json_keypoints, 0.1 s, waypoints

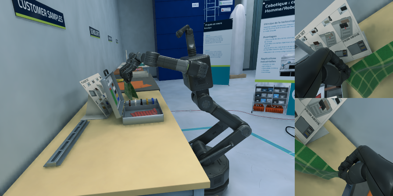R 626 -294 979, 1 0 -100, 97 24 1, 0, tips 14 36 125, 21 49 125, 5 48 125, -10 43 56, -22 42 51. L 563 -42 978, 1 0 -100, -97 -24 -1, 0, tips 18 -39 124, 25 -45 124, 7 -46 124, -10 -43 56, -22 -42 51. Base. Camera 394 1469 1245, 2 -96 -26, -100 0 -7
{"right": {"points": [625.0, -294.3, 1099.4, 616.3, -296.5, 979.3, 635.7, -291.6, 979.5], "thumb": [13.5, 35.8, 124.8], "index": [20.7, 49.0, 125.2], "middle": [5.2, 48.1, 125.4], "ring": [-10.5, 43.2, 56.1], "little": [-21.9, 41.8, 50.7]}, "left": {"points": [562.1, -42.8, 1098.4, 553.7, -44.9, 978.3, 573.1, -40.1, 978.5], "thumb": [17.8, -38.8, 124.0], "index": [25.1, -45.1, 123.9], "middle": [7.0, -46.0, 123.8], "ring": [-10.1, -42.9, 55.9], "little": [-21.9, -41.9, 50.6]}, "base": [0.0, 0.0, 0.000]}

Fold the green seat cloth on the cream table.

{"right": {"points": [690.2, -271.4, 1111.8, 683.3, -274.2, 991.6, 701.8, -266.7, 992.0], "thumb": [17.8, 64.8, 112.5], "index": [19.3, 34.2, 118.4], "middle": [4.9, 34.9, 117.5], "ring": [-10.7, 43.4, 56.0], "little": [-21.5, 41.8, 50.7]}, "left": {"points": [592.1, -27.1, 1112.1, 584.2, -30.3, 991.9, 602.8, -22.8, 992.2], "thumb": [18.1, -62.9, 113.6], "index": [20.0, -36.3, 119.4], "middle": [4.6, -36.9, 118.8], "ring": [-10.2, -43.1, 55.8], "little": [-21.6, -41.9, 50.6]}, "base": [0.0, -0.1, 0.000]}
